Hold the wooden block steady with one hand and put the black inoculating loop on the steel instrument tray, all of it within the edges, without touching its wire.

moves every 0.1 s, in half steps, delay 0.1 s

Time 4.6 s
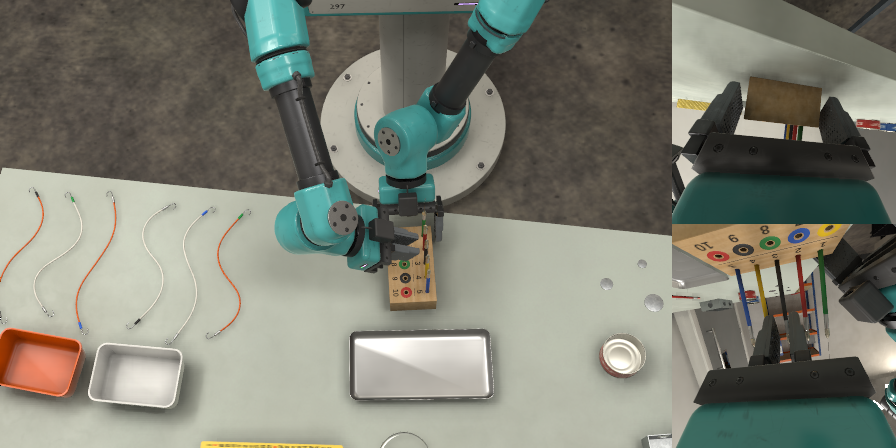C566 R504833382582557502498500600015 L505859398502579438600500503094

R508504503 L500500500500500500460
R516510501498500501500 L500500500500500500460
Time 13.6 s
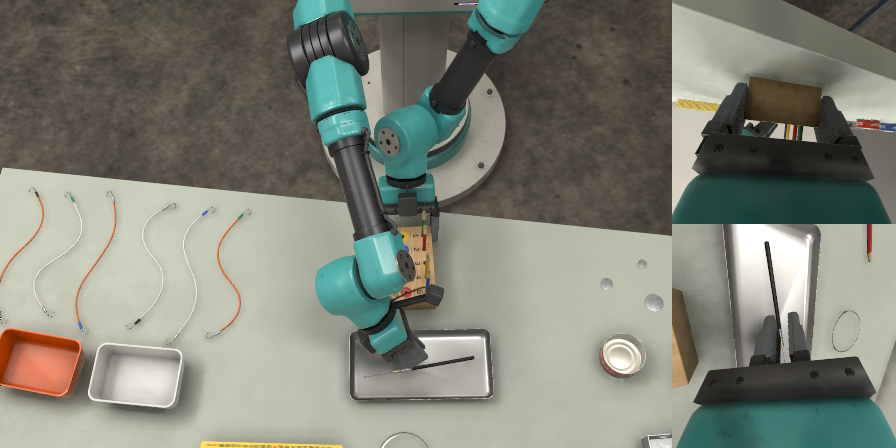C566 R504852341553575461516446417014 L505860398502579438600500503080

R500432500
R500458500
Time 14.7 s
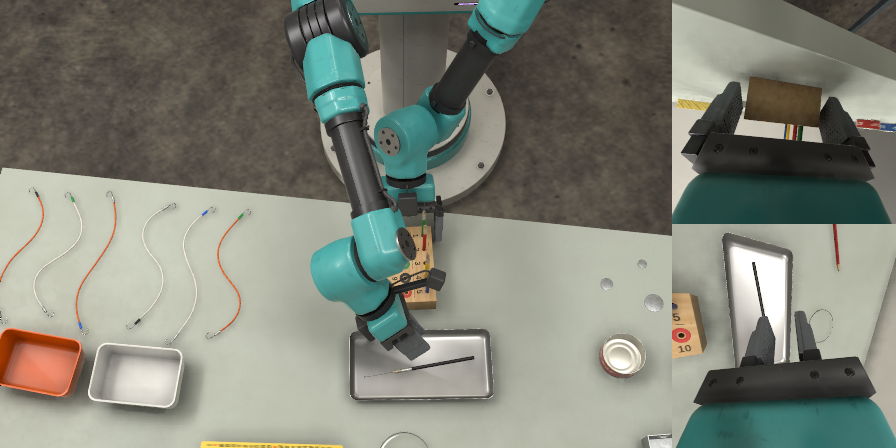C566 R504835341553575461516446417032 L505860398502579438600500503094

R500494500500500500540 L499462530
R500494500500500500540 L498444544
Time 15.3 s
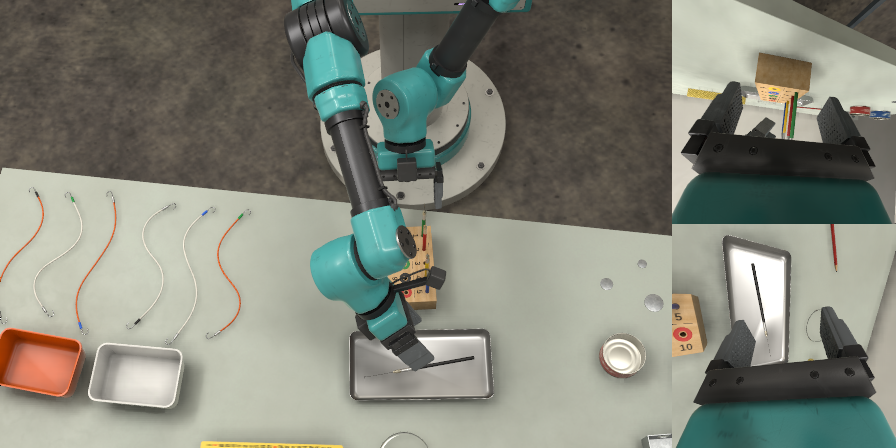C566 R504834341553575461516446417091 L505844409502579438600500503094

L500494504
hold
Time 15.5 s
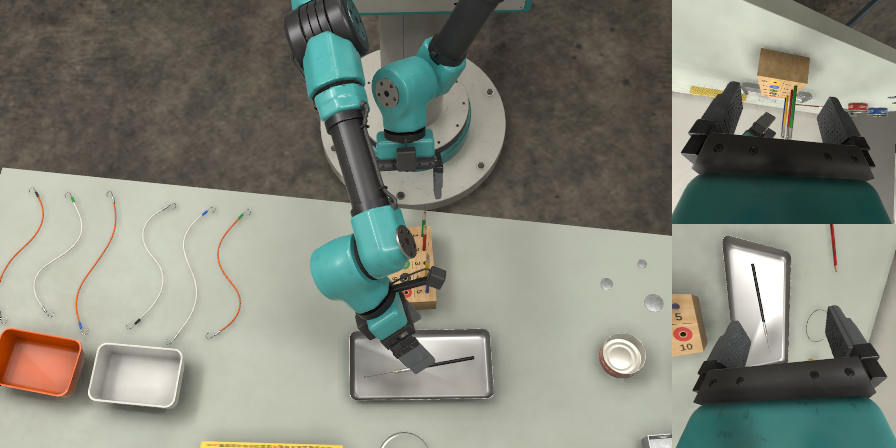C566 R504834341553575461516446417094 L505843411502579438600500503094

hold
L500500500
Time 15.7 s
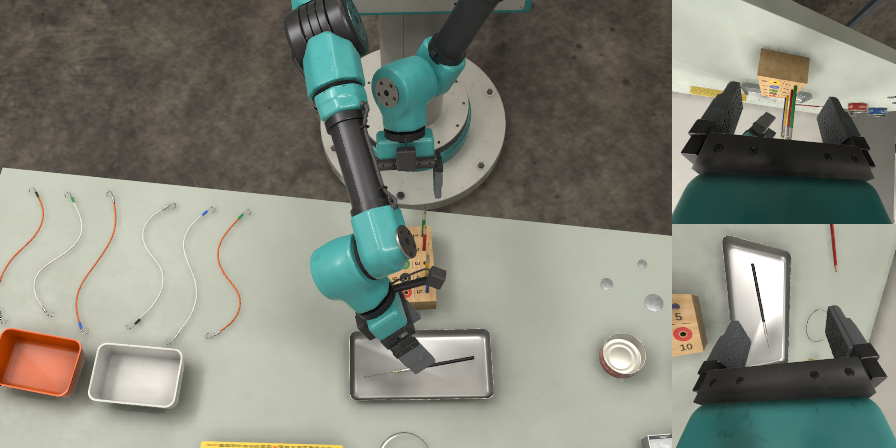C566 R504834341553575461516446417094 L505843411502579438600500503094

hold
hold
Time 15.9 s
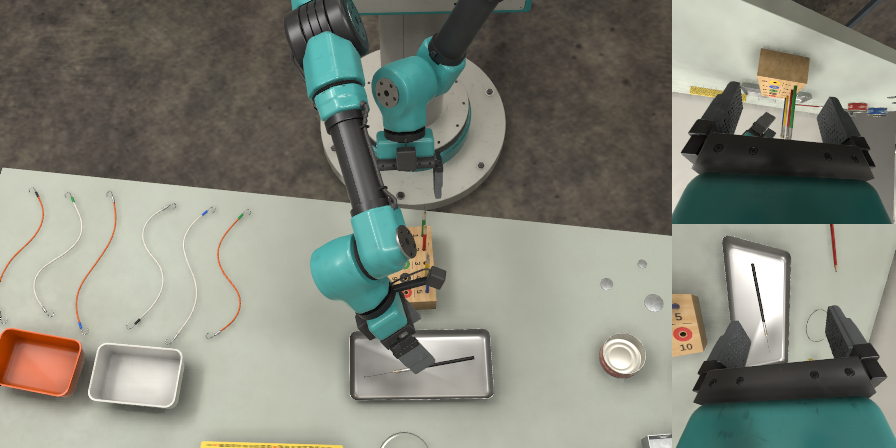C566 R504834341553575461516446417094 L505843411502579438600500503094

hold
hold
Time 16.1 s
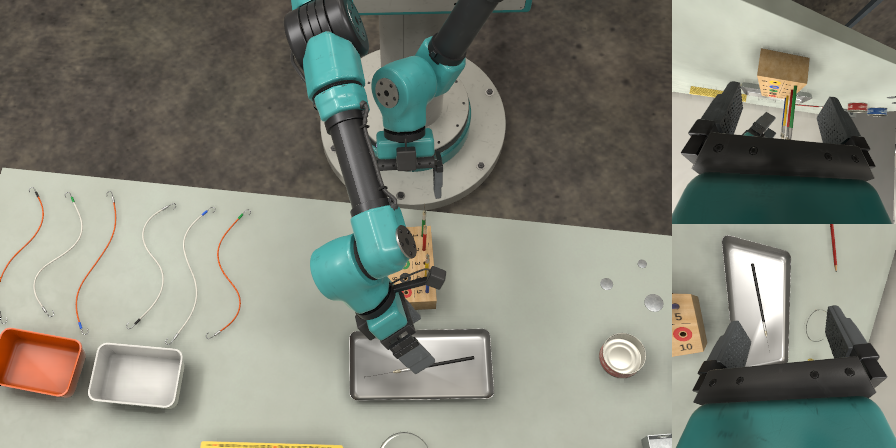C566 R504834341553575461516446417094 L505843411502579438600500503094

hold
hold
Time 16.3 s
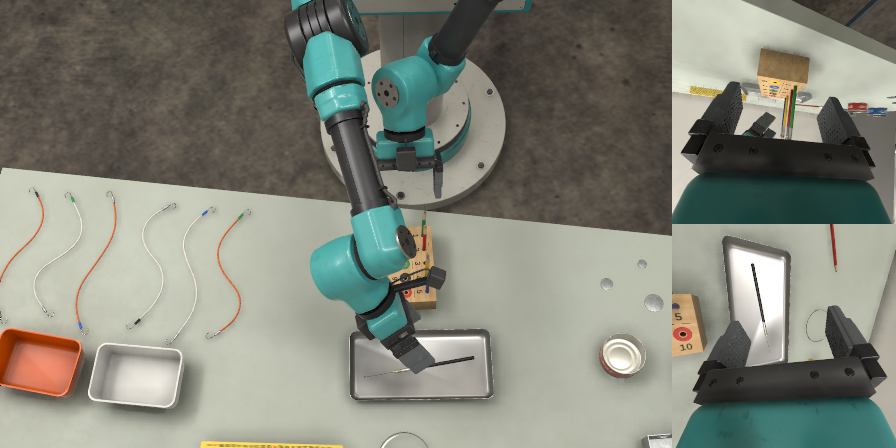C566 R504834341553575461516446417094 L505843411502579438600500503094

done
